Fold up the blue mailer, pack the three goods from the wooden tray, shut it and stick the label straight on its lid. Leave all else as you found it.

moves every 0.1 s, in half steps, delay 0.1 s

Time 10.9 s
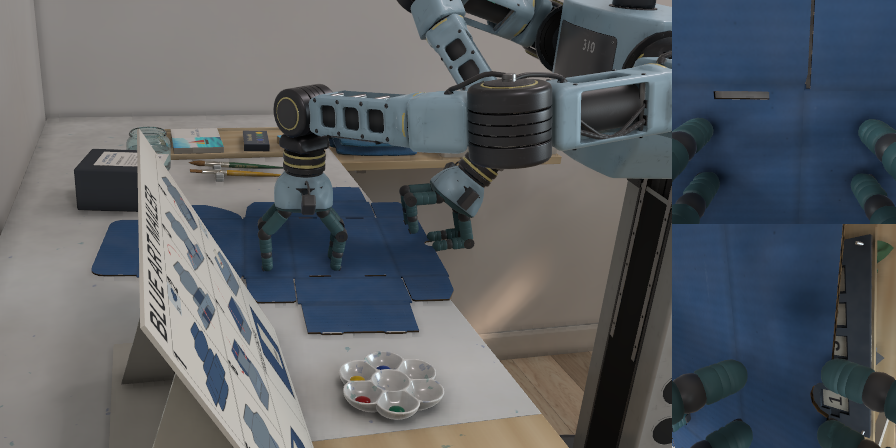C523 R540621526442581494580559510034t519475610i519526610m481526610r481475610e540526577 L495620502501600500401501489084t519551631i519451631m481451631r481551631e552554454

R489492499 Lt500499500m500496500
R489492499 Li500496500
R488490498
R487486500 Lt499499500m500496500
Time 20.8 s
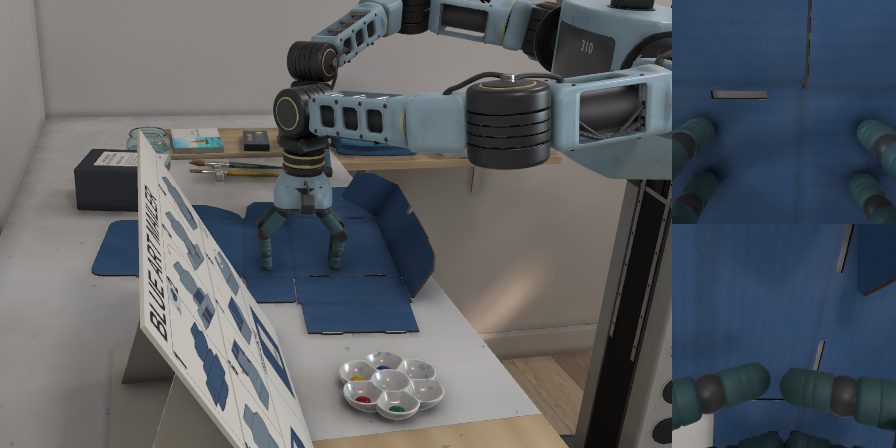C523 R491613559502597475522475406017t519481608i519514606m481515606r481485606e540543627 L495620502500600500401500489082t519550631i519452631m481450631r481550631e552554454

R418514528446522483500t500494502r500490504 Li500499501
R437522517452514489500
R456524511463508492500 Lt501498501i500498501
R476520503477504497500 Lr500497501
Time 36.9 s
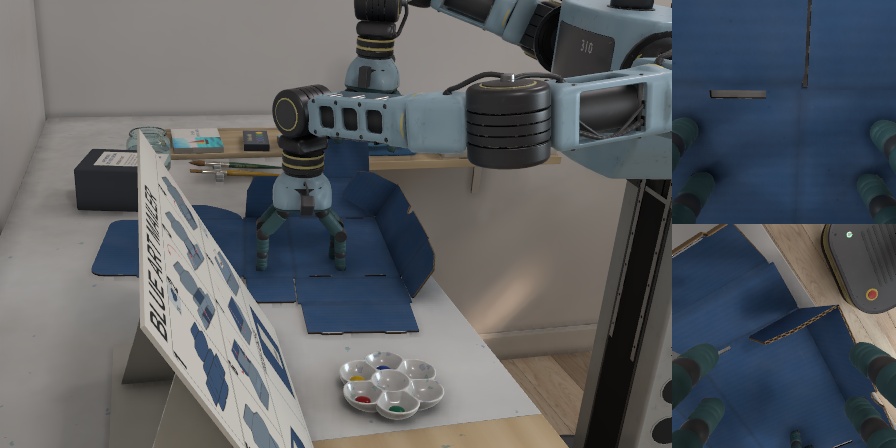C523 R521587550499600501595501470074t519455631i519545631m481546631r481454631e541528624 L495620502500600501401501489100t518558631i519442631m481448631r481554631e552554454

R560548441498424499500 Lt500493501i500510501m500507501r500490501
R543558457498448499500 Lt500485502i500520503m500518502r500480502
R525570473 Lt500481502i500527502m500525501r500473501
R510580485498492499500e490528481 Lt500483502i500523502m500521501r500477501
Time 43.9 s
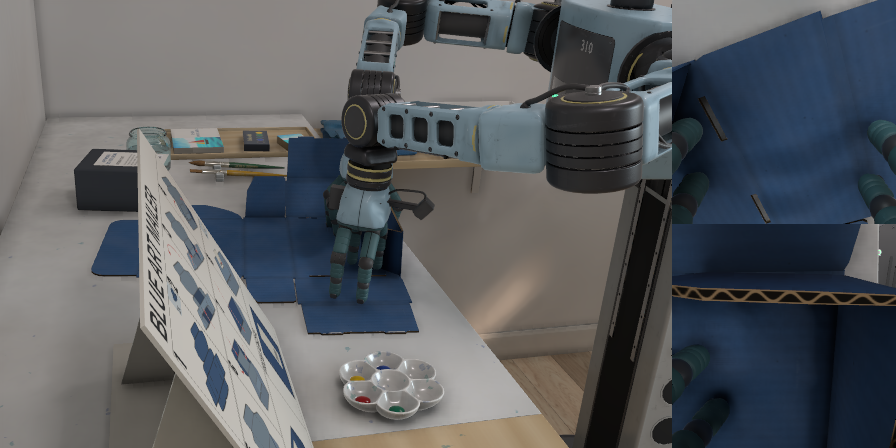C523 R519620537500600500599500511074t518450630i519540631m481540631r481458630e534544609 L515618488495600500477498403095t518556631i519445631m481444631r481555631e567551432

Rt500507501i500499500m500497500r500506501 L503500524
hold
Li500499500
hold
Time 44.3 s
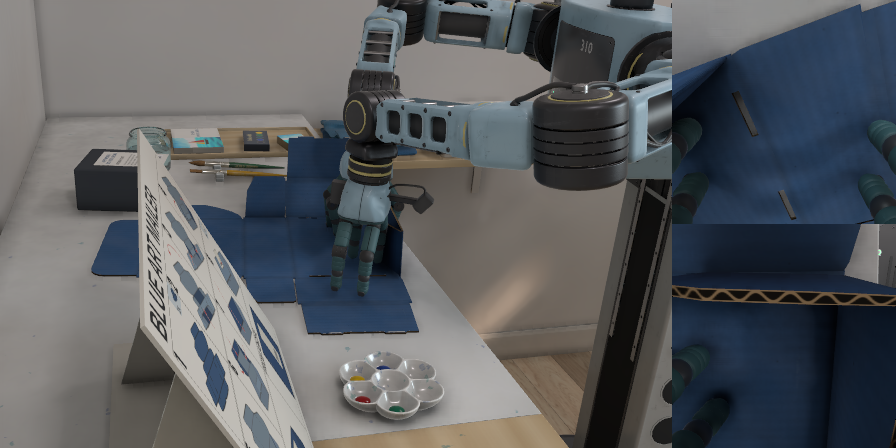C523 R519620537500600500599500511075t518450630i519541631m481540631r481458630e534544609 L516618491495600500477498403095t518556631i519445631m481444631r481555631e566551433

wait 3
L502500501
hold
L502500501
hold
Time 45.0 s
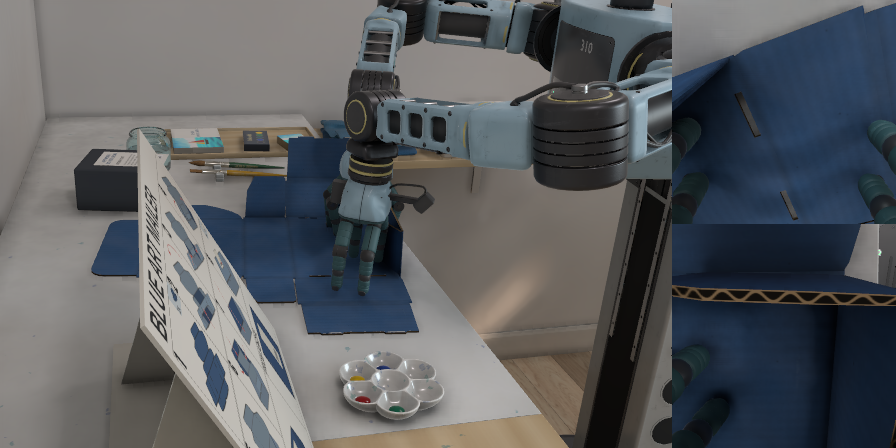C523 R519620537500600500599500511075t518450630i519541631m481540631r481458630e534544609 L516618492495600500477498403096t518556631i519444631m481444631r481555631e566551433

hold
L498502490t500492500i500507500m500507500r500493500
L495502479t500487498i500512500m500512499r500488498
L497502467t500487495i500512498m500512497r500488496
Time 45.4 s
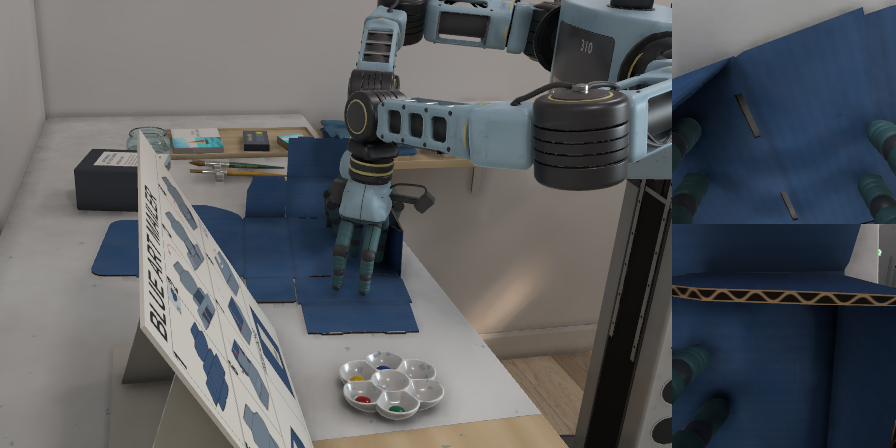C523 R519620537500600500599500511075t518450630i519541631m481540631r481458630e534544609 L516618491495600500477498403088t518551631i519447631m481447631r481552631e567551433

L492498462502498501500t500485486i500512491m500512489r500487488
L463486472511484501500t500484484i500515485m500517483r500483483
L429476481524470501500t500487486i500515483m500515484r500486485
L402476476543460495500t500492491i500511487m500511488r500489489
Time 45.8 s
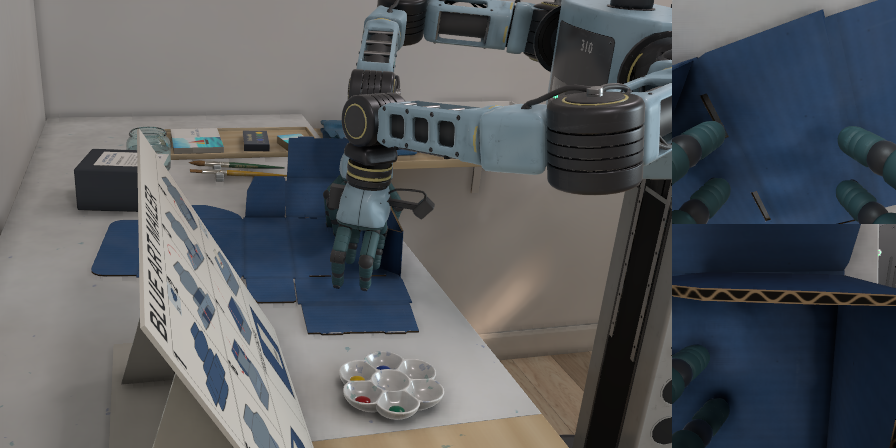C523 R519620537500600500599500511075t518450630i519541631m481540631r481457630e534544609 L513616485495600503482502402050t519531616i519465621m481466619r481533618e569551431

L396484462558460492500t500498497i500508491m500504495r500496496
L399498452568464490500t500498498i500503496m500502497r500498497
L408508452568472495500t500499499i500502498m500502498r500498498
L430518466557482498500t500496498i500504499m500505498r500495498
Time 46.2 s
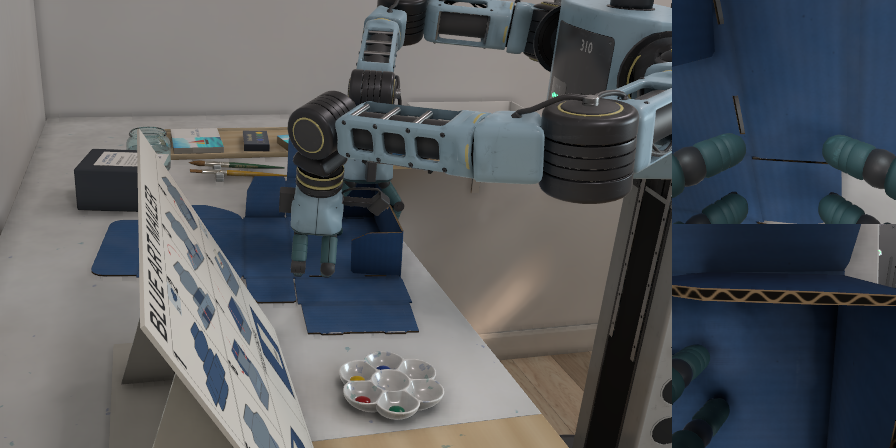C523 R519620537500600500599500511075t518450630i519541631m481540631r481458630e534544609 L496614480497594535505535406035t519526610i519474611m481473611r481526611e567556433

Ri500499500r500505501 L454524481542490501500t500500499i500501499m500501499r500499499
Ri500499500 L475520492523496503500t500501500
Ri500500501
Ri500500501
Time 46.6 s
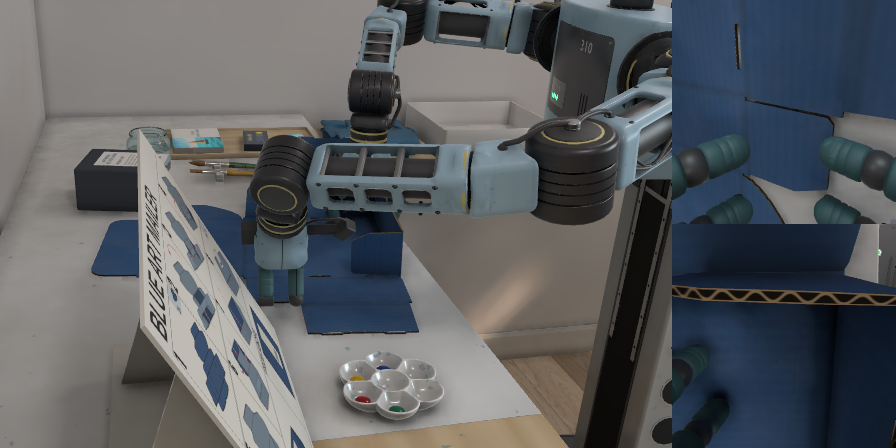C523 R519620537500600500599500511075t518450630i519541631m481540631r481458630e534544609 L488616477495584555510555417033t519525609i519476610m481475610r481524610e566561436

hold
hold
L499510502
L501518503
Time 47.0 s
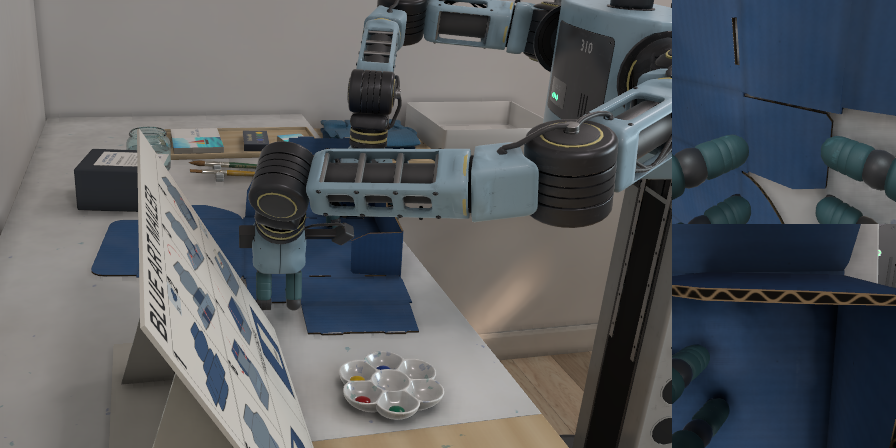C523 R519620537500600500599500511075t518450630i519541632m481540631r481457630e534544609 L488617477494583555510556418034t519525609i519475610m481475610r481525610e566561436

L501522503
L499522502
L498518504
L497516505
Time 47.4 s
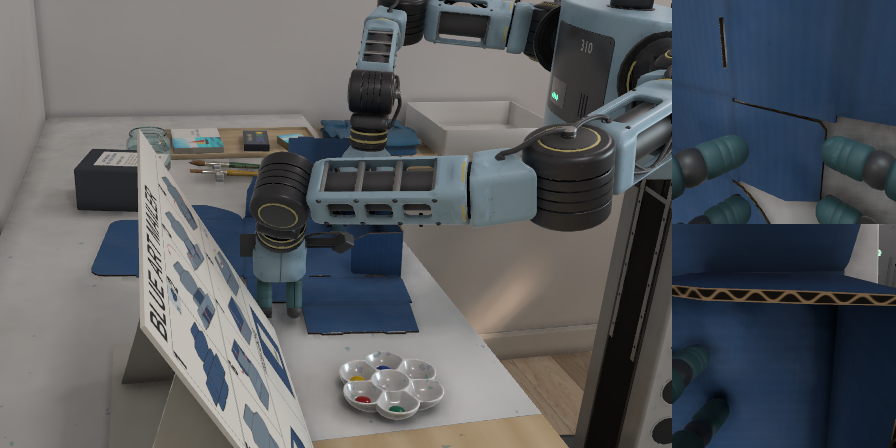C523 R519620537500600500599500511075t518450630i519541632m481540631r481457630e534544609 L488620478494583555509556418034t519525609i519475610m481475610r481525610e566562436

L499510511
L497506514
L499504515
L498502512
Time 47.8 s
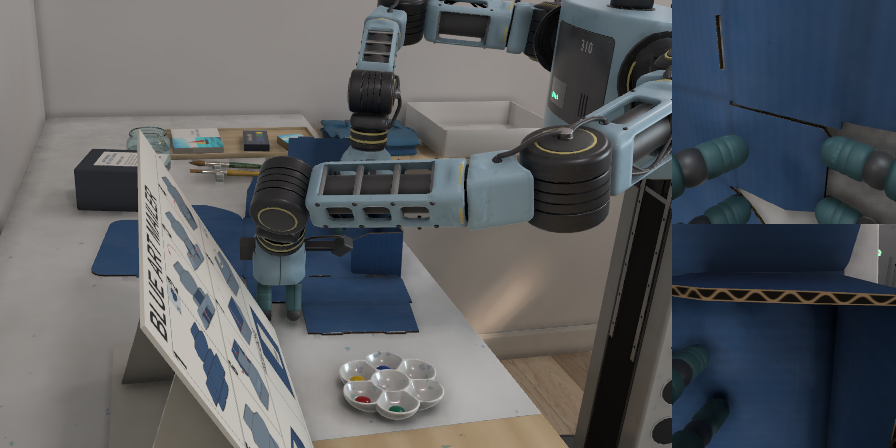C523 R519620537500600500599500511075t518450630i519541632m481540631r481457630e534544609 L488622479494583555510555417034t519525609i519475610m481475610r481525609e565563437

L498500512
Ri500498499r500506501 L498494512
Rm500496500 L498490512
L498482512
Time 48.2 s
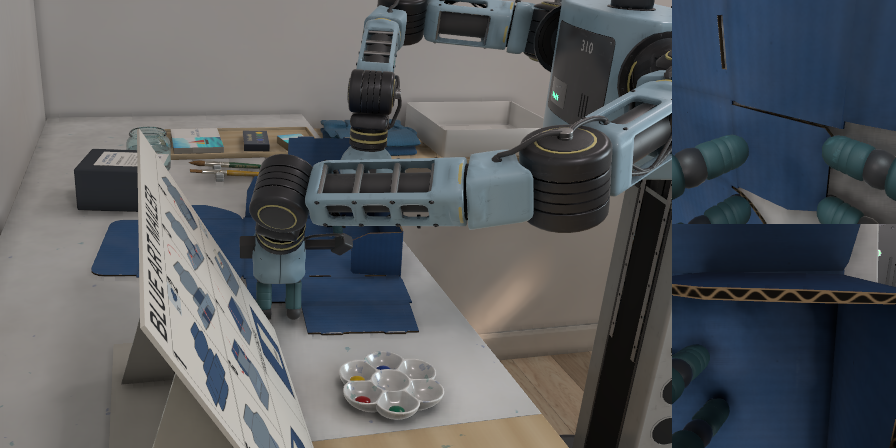C523 R519620537500600500599500511075t518450630i519541632m481540631r481458630e534544609 L488621479494583555510555417034t519526610i519475610m481475610r481526610e565563437

Ri500499500m500497500 L497476514t500499500
L497468519
Ri500500501r500505501 L496462525t500499499r500499499
L497456532t500498499i500502499m500502499r500497499
